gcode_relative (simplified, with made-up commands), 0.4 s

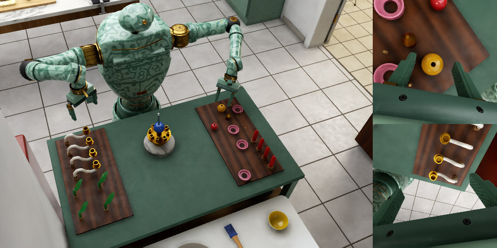R 442 -336 302, 1 -1 -100, 50 -86 1, 110. L 432 364 75, 34 -37 -86, -74 -67 0, 61. Base. Camera 1548 -370 1509, -57 27 -78, 38 92 4

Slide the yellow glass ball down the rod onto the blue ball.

T2 G91 G1 X1.4 Y-1.7 Z-38.8
